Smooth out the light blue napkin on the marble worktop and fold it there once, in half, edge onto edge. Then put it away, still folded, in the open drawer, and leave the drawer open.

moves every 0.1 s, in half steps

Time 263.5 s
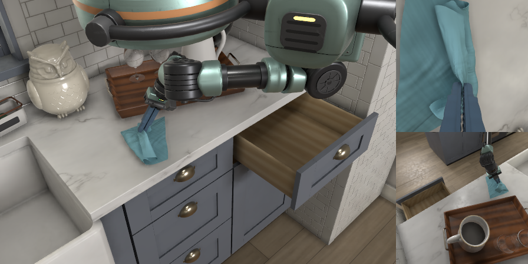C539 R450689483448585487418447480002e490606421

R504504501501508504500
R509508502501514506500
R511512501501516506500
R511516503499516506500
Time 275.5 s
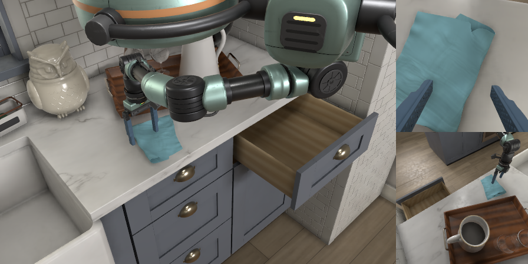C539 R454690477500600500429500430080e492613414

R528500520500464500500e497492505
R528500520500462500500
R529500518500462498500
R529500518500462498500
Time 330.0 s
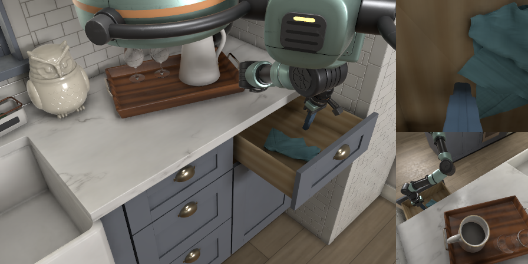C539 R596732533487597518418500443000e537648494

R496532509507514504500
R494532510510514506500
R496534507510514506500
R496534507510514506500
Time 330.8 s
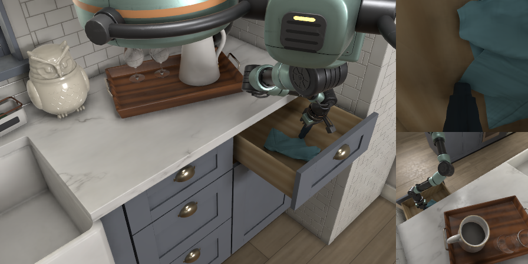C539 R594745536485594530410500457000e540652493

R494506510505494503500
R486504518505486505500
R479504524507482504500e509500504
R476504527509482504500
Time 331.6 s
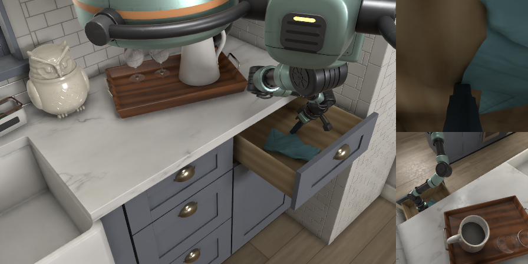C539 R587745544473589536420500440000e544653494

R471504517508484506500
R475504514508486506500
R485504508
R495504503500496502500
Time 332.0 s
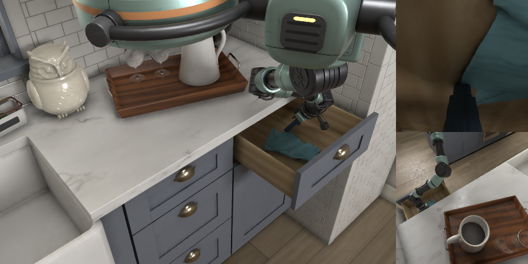C539 R582745547465586538427500432000e545654494

hold
hold
R488504503505498503500
R477504508508494508500e507500502
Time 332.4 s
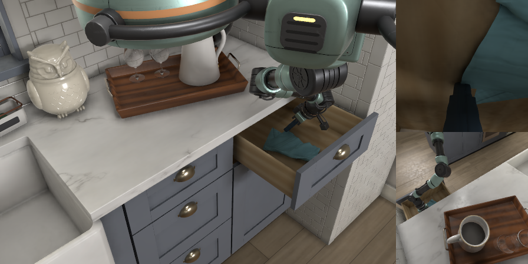C539 R581745548464585539428500431000e546654494

R473504509509494510500
R476504510509494510500
R478504510508496508500
R479504507506496507500
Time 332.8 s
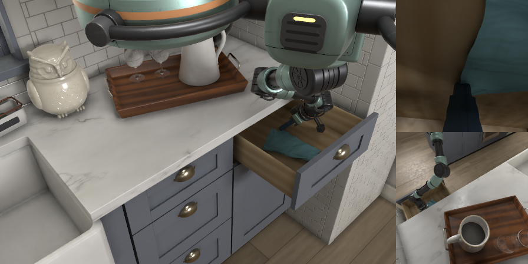C539 R576744550456579543430500428000e547655494

R486504503503498503500
hold
hold
hold
R499498496
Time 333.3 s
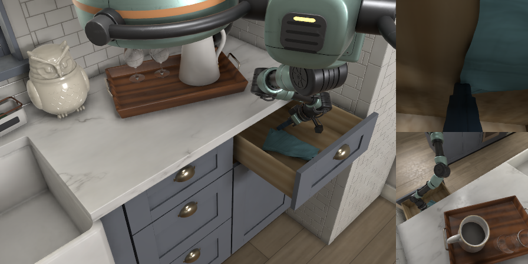C539 R575744551455578544431500428000e547655494

R502490493
R511480487497498497500
R518474479495498495540
R520472470492500492500e480486503
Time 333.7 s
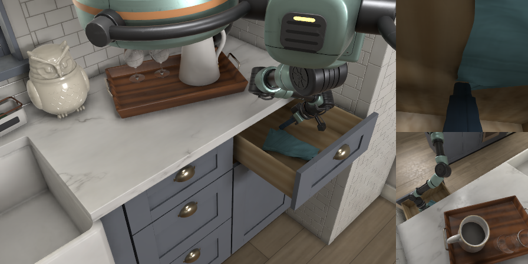C539 R577741547456580542431500427001e545654494

R521470462488498486500e471484501
R524466449483496482500e464486495
R529462441478496477500e460490489
R530460439475496475500e460492487
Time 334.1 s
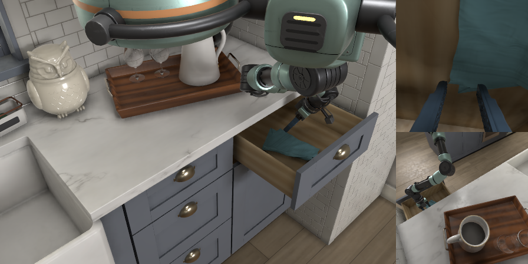C539 R583733537467589531432501426040e537651493

R528456439478496477540
R523450441481498480500
R519442442483498482500
R517438444484496483500
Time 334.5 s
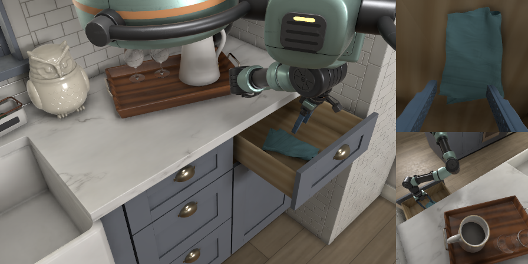C539 R588722524482597516434501425074e529650489

R518436446484496483500e472490488
R516436447486498483500e474490488
R514436447486498483500e476494485
R511446454486498487500e483496490
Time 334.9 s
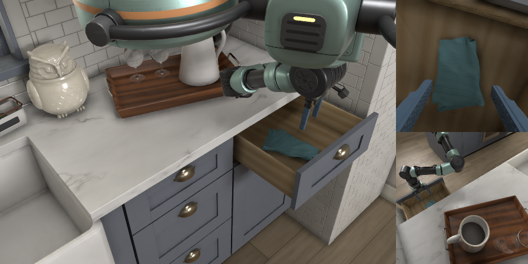C539 R591707512495600505435501424080e523648486

R510458465489498490500e487486499
R505478480e492486502
R503494495498500499500e496496501
R500500500
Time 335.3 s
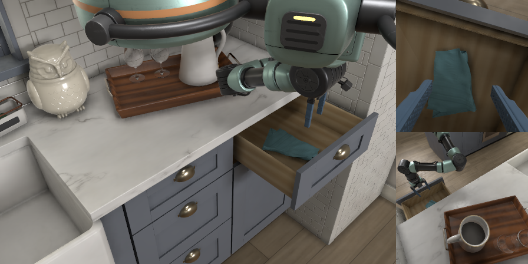C539 R593701507500600501436500423080e521646485

hold
R499504502500500500460
R490524509500498502460
R478546518503498503460
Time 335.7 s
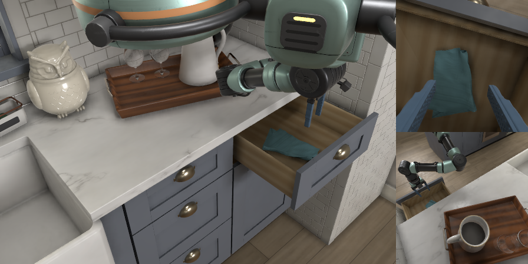C539 R592703507499600500437500423063e521647485

R471562524505498505460
R467570527506498507463e493508487
R464572529506498509500e496506491
R462572530506498509500e497510488
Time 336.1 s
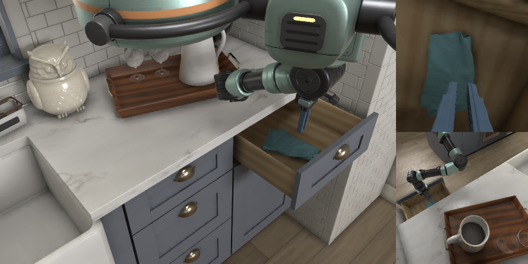C539 R585718513494600504438500422012e519649482

R465572527506498507500e499514488
R467570525506498507500e502516491
R474560519505498505500e504514493
R482548513
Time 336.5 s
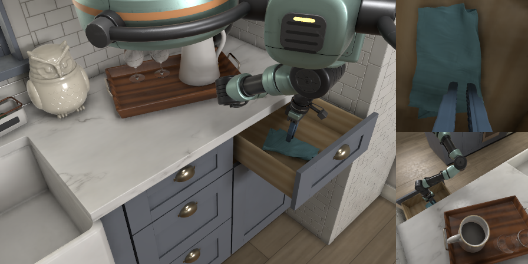C539 R578732518489599507439499421012e520652480

R488540509
R489538507
R488536501
R487530497
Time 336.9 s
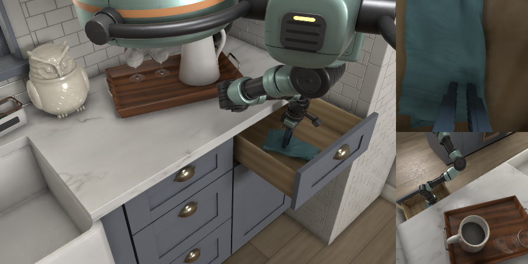C539 R575741520489599508439500421012e521655478

R483516490
R481504482
R479498481
R477500481e478490487
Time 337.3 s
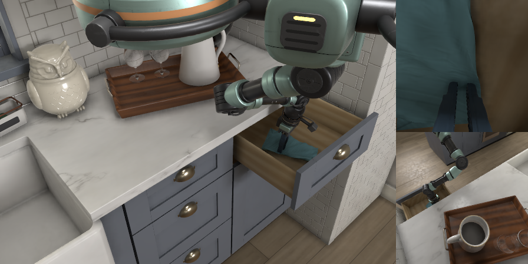C539 R571744517489599508439500421011e517655474

R479500481
R478498479
R483490480
R487478481
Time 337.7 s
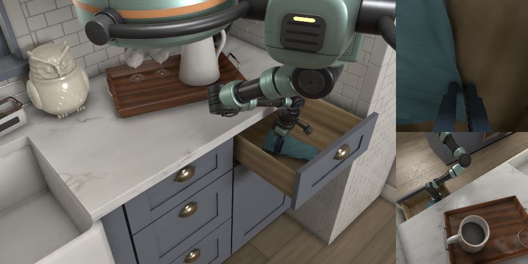C539 R566743512489599508439500421012e513653471

R494466483
R504456483500500500540
R519444487498500499540
R533438490495502497540e500484516
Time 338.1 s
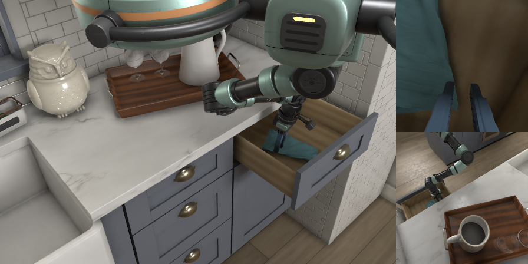C539 R567733509490599508439500421028e510650470

R545436491495502495540e506484525
R551434491494502493537
R552432493494502493500
R552432493494502493500
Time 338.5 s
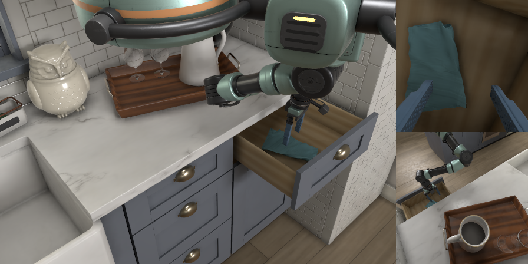C539 R578719507494600504438500422080e512647475

R552432493494502493500
R552434493495502495500e526490537
R544444493497502495500e525488533
R533456494497502497500
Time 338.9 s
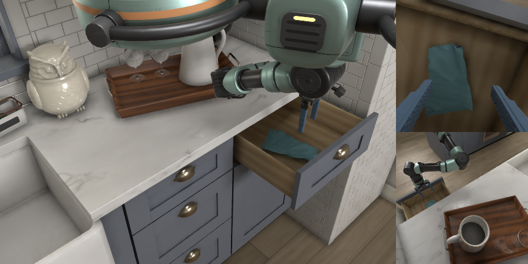C539 R589704505499600501436500423080e517645483

R518476498498500499500
hold
hold
hold
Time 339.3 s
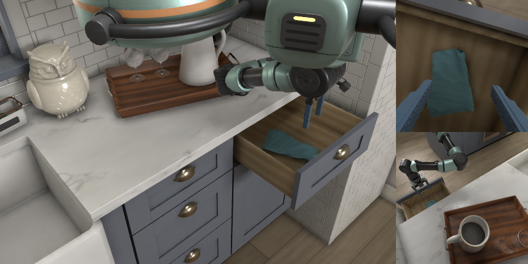C539 R591701505500600500436500423080e519645484

hold
hold
hold
hold
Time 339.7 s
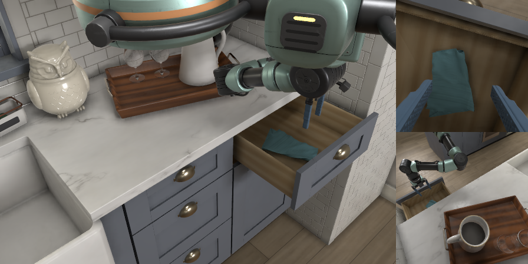C539 R591701505500600500436500423080e519645484

hold
hold
hold
hold
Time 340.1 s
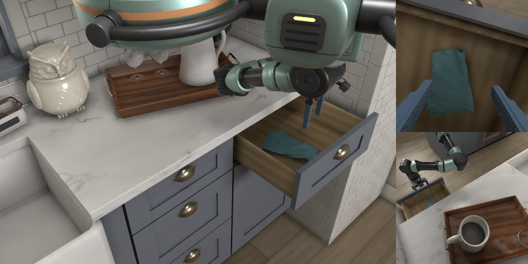C539 R591701505500600500436500423080e519645484

done
